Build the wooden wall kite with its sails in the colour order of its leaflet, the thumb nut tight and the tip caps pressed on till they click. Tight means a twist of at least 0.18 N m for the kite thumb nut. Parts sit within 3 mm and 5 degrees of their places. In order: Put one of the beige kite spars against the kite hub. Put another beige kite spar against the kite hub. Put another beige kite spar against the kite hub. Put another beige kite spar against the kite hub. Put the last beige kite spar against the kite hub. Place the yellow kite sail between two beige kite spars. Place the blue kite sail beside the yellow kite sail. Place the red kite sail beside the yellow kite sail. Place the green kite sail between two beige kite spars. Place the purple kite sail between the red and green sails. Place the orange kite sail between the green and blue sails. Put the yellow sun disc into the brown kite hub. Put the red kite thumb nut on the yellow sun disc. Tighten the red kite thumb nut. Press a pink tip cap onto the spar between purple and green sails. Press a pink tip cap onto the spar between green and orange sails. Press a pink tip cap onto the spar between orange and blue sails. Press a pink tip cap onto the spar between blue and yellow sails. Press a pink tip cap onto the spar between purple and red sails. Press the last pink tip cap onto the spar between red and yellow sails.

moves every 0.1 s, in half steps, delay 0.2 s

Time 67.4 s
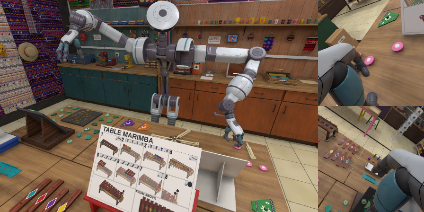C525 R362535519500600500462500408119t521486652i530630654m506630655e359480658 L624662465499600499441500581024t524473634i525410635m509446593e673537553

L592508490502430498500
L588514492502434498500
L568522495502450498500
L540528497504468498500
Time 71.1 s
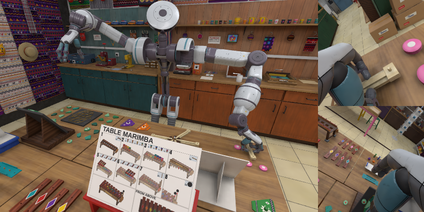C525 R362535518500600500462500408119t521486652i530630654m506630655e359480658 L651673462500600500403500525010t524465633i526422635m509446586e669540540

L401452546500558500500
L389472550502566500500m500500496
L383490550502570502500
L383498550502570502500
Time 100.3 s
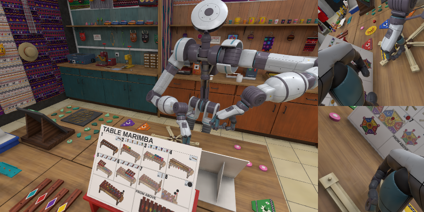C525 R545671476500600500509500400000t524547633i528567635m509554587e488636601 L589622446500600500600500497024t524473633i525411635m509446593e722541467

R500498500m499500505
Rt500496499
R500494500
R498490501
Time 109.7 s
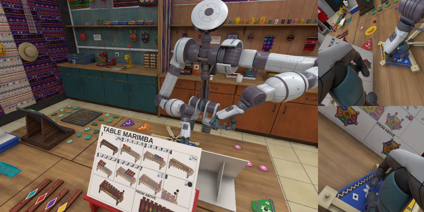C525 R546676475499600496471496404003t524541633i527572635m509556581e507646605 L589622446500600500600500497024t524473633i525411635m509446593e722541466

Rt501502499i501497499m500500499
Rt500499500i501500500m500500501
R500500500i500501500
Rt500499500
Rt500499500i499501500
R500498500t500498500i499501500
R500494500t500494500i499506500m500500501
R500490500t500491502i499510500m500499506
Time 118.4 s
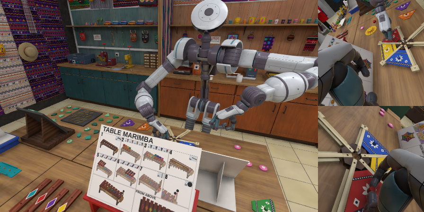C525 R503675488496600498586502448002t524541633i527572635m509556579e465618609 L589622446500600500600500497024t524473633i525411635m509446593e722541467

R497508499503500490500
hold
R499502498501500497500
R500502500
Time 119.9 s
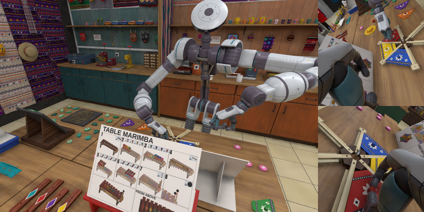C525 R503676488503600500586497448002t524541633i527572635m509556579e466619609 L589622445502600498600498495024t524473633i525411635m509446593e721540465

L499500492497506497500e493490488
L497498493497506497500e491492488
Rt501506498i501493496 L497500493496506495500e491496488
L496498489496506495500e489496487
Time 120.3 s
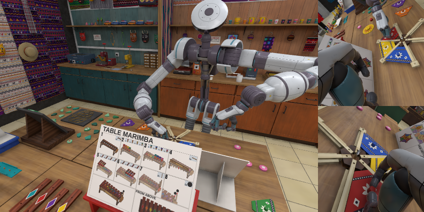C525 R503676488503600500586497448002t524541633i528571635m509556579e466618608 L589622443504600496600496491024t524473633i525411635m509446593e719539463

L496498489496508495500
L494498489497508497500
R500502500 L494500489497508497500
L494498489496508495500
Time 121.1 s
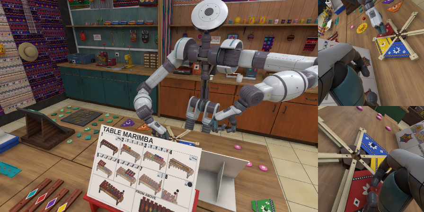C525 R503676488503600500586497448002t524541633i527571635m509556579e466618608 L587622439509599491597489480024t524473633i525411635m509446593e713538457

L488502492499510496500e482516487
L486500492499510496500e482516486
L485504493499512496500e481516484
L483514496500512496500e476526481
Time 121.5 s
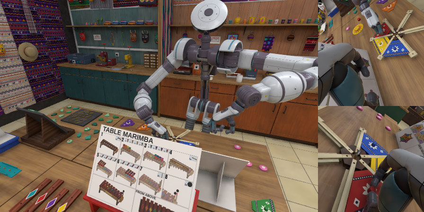C525 R503676488503600500586497448002t524541633i527571634m509556579e466618608 L584621437510599488596487474024t524473633i525411635m509446593e710539455

L480504493499512498500e482522486
L485502495499510498500e485518489
L486506497500510500500e483522489
L486504497500510500500e486526492
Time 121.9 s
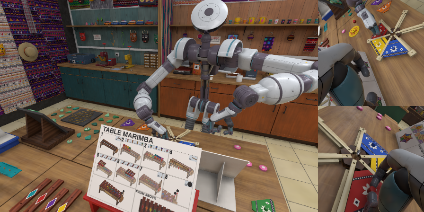C525 R503676488503600500586497448002t524541632i527571634m509556579e466618608 L581623435511598487593485466024t524473633i525411635m509446593e706544451

L486504497500510500500e486528492
L488506496500510500500e487528494
L488510496502508499500e490532495
L488506496503508501500e490530497
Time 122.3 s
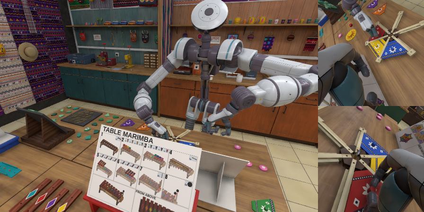C525 R503676488503600500586497448002t524541632i527571634m509556579e466619608 L578624435511598486590485459024t524473633i525411635m509446593e703550450

L493510498503508501500e491534499
L494508496503508501500e494534502
L497510497503506501500e495534504
L497508497503506503500e496534506
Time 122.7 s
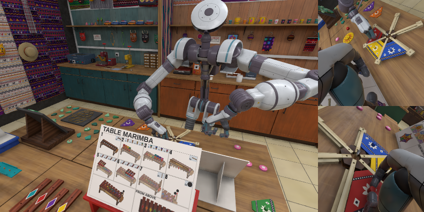C525 R503676488503600500586497448002t524541632i527571634m509556579e466619608 L576625434509599487587486454024t524473633i525411635m509446593e701557450

L501512497e497536508
L502510495503504501500e499534509
L505510496503504503500e500534511
L507512495503504503500e502534512
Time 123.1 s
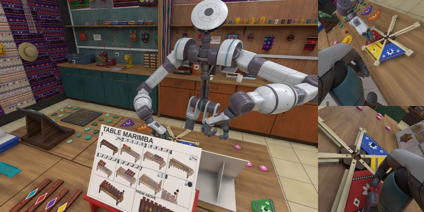C525 R503676488503600500586497448002t524541632i527571634m509556579e466619608 L576627433507599489586489450024t524473633i525411635m509446593e700564451

L511512494505504502500e503532514
L511512494e503532514
L512510493503502501500e506530515
L516514496504502500500e506530517
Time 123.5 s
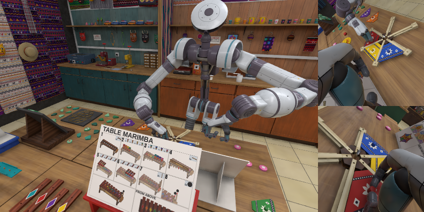C525 R503676488503600500586497448002t524541633i527571634m509556579e466618608 L577629432504600492585492447024t524473633i525411635m509446593e701570454

L517510494503500503500e507528519
L519512493503500501500e510526520
L522516496504500500500e509524518
L519510495e509522518
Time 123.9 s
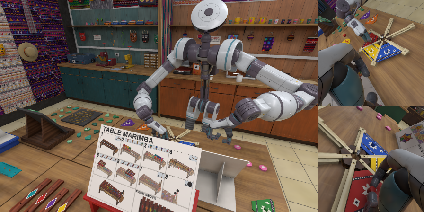C525 R503676488503600500586497448002t524541632i527571634m509556579e466619608 L580632431502600495584495447024t524473633i525411635m509446593e703576458

L521510494503500501500e509520518
L521510494503500501500e509518518
L519510495503500501500e508516516
L519510495e508516516
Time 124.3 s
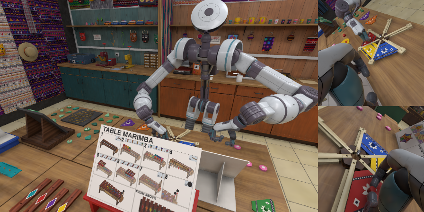C525 R503676488503600500586497448002t524541632i527571634m509556579e466619608 L585634430501600497584497446024t524473633i525411635m509446593e705580462

L520510497502500499500e508514514
L518508497502498499500e507510512
L516506496503498501500e507510512
L514506497e506508511
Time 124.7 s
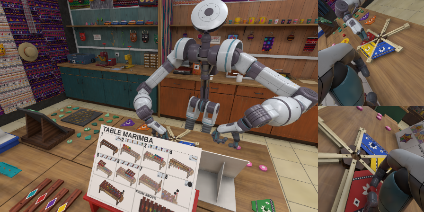C525 R503676488503600500586497448002t524541632i527571634m509556579e466619608 L589636429500600498584499446024t524473633i525411635m509446593e707583465

L512506498e504508509
L510504498e503506507
L508502499502500499500
L506504500
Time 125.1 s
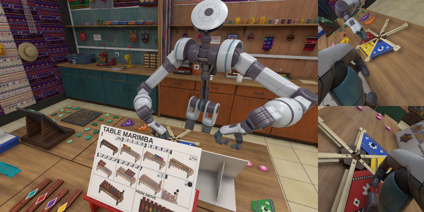C525 R503676488503600500586497448002t524541633i527571634m509556579e466618608 L592637429500600499585500447024t524473633i525411635m509446593e708585467

hold
hold
hold
R500500500t501503499i501496498 L521506483500504500500t500497500i500504500
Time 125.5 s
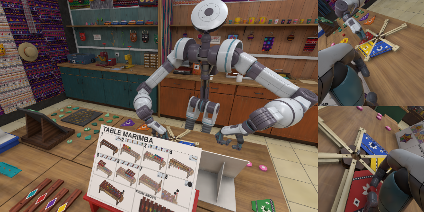C525 R503676488503600500586497448002t524541632i527571634m509556579e466619608 L593638429500600500585500447024t524473633i525411635m509446593e708585468

Rt500501500i500499500 L544514464500510500500t500495500i500505500
Rt500499500i500501500 L569524446500516500500
L584530434500518500500t500499500i500501500
R500500500t500499500i500501500 L592532427500520500500t500500499i500502499m500500499
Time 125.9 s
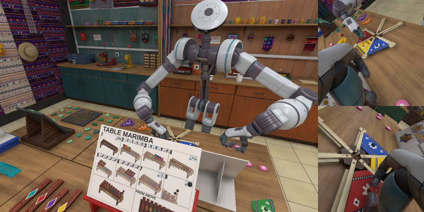C525 R503676488503600500586497448004t524540633i527572635m509556579e466619608 L601640422500600500581500442018t524469633i525415636m509446593e710583468

R500498500t500499500i500501500 L592532427501522497500t500502500i500501500m499500500
R500494500t500495500i499505500 L592532427500522496500t500499500i500501500m500500501
R500486500t500490502i498511500m500499506 L586532423499522496500t500498500i500502500m500500499
R498470501t500493501i498509500m500500507 L566534421499526498500t500499500i500500499m501500500e451530472
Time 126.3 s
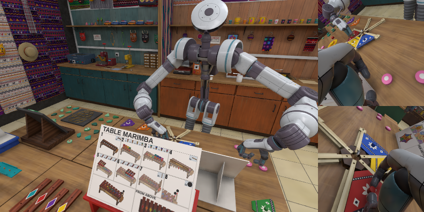C525 R503675488503600500586497448007t524538633i527574635m509556579e466618609 L620647406499600500572501430017t524469633i525416635m508446593e709582467

R496456500t500498500i499505500m500500507 L544536419499528498500t500499500i500499500
R489444500501504502500m500500507 L516536423499528496500i500499500m500500501
R478436500500510500500m500499506 L488530430499528496500
R469432503500514500500m500499505 L468526437499526496500
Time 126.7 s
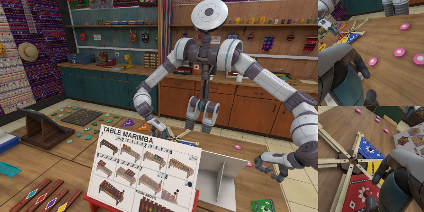C525 R502667488502600500585498447017t524532633i526583635m509555588e463616609 L630654390498600501557502418016t524467633i526416635m509446593e697589460

R460428507500518500500 L458528439499526496500
R448418505500522500500 L451534437499528496500
R438412504502528499500 L448540441497528497500
R429406505502532499500 L459542460496520495500
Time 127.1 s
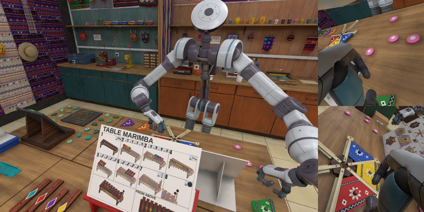C525 R494651489501600499577498437016t524533633i526583635m509554593e458610613 L623661377498600502540502408015t524467633i526416635m509446593e673593449

R424404507500534500500 L480536480
R424400507501534502500 L493522494
R426400509501534502500 L499506498
R426400507501534502500
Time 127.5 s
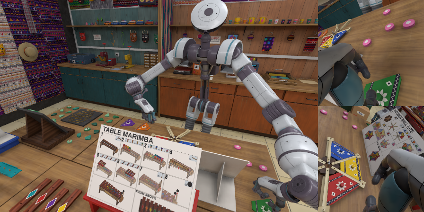C525 R478631490501600500560499420016t524533633i526583635m509554593e452601618 L617668371500600501532501405015t524467633i526416635m509446593e660594444

R423406506500534500500
R420404504501534502500
R423404506503534501500
R427406506500534500500
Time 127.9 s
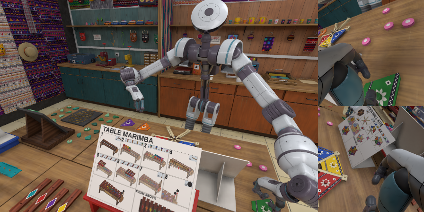C525 R462610491500600500538500408016t524533633i526583635m509554593e446592620 L618668371500600500532500405015t524467633i526416635m509446593e660594444

R434416508500530500500
R448436505501522502500
R467458502501514502500
R485480499500508500500
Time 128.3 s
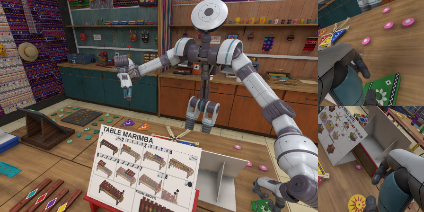C525 R448593493500600500518500402016t524533633i526583635m509554593e442583620 L618668371500600500532500405015t524467633i526416635m509446593e660594444

hold
hold
hold
L503506492
L505512485
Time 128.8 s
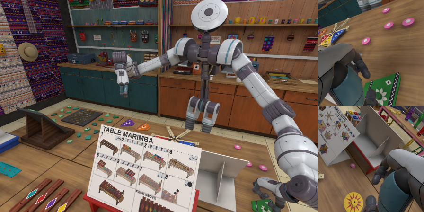C525 R446590492501600500514500401016t524533633i526583635m509554593e442582620 L618668371500600500532500405015t524467633i526416635m509446593e660594444

L506514483
L506514483
L505524490500502500500
L501532497
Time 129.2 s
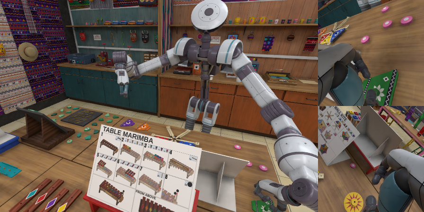C525 R446590492500600500514500401016t524533633i526583635m509554593e442582620 L619670368500600500532500405015t524467633i526416635m509446593e655592442

L501530502
L500520500
L499510498
hold
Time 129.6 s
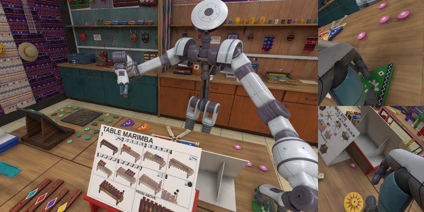C525 R446590492500600500514500401016t524533633i526583635m509554593e442582620 L619676367500600500531500405015t524467633i526416635m509446593e651593442

hold
hold
Lt500497500i500503500
Lt500495500i500505500
hold
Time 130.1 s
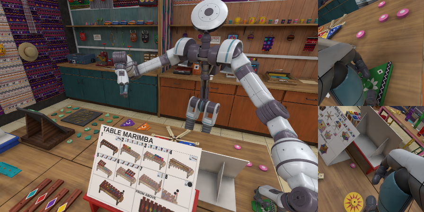C525 R446590492500600500514500401016t524533633i526583635m509554593e442582620 L619677367500600500531500405015t524467633i526417635m509446593e650593442

Li500505500
Li500505500
Lt500499500i501505500
Lt500498500i501505500
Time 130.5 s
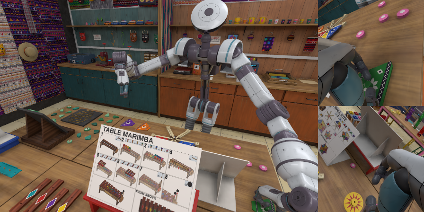C525 R446590492500600500514500401016t524533633i526583635m509554593e442582620 L619677367500600500531500405007t524462633i526423635m509446593e650593442

Lt500497500i501505500
Lt500496500i500505500
Lt500500499i499500500
Lt500498498i500502498m500500498
Lt501495497i501504497m500501496
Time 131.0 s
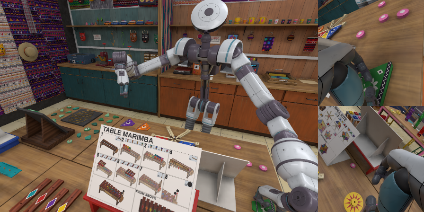C525 R446590493500600500514500401016t524533633i526583635m509554593e442582620 L619677367500600500531500405003t524460634i527428636m509446593e650593442

Lt501493497i501506497
Lt501494498m500500496
L500484500t501493498i501507498m500500496
L501456502500498500500m500500496
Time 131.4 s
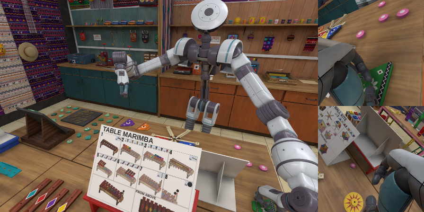C525 R446590492500600500514500401016t524533633i526583635m509554593e442582620 L619677367500600500531500405001t524460632i527429635m509446589e650593442

L508428510500488500500i501507497m500500496
L521410528500472500500e617488526
L533410543500460500500m500500496e639482539
L536428550501458502500
